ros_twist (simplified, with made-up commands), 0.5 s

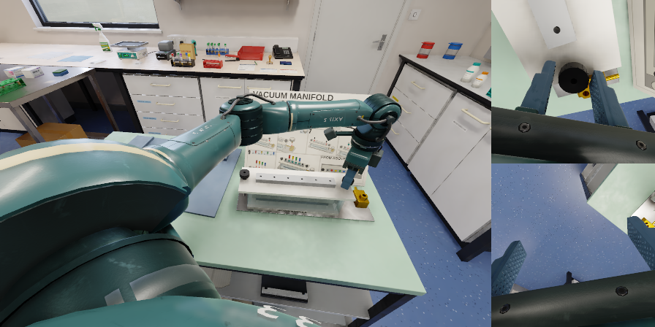R 397 -126 442, 0 0 -100, 0 100 0, 110. L 578 167 108, 0 0 -100, 98 19 0, 38. Base. Head 47 40. Camera 87 63 513, 52 56 -64, 74 -68 0

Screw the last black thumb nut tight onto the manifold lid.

right_twist: {linear: {x: 0.000, y: 0.000, z: 0.000}, angular: {x: 0.00, y: 0.00, z: 0.00}}
right_gripper: {position: 0.110}
left_twist: {linear: {x: 0.000, y: 0.000, z: 0.000}, angular: {x: 0.00, y: 0.00, z: 0.27}}
left_gripper: {position: 0.000}
cmd_vel: {linear: {x: 0.000, y: 0.000}, angular: {z: 0.000}}
head: {pan: 0.00, tilt: 0.00}
